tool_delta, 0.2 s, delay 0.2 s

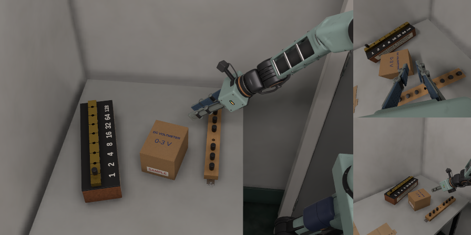R 58 941 926, -68 71 20, 28 0 96, 26. Base. Camera 1907, 0 72 69, 100 0 0

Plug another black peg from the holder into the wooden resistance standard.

R429555502497500503500 B500500500
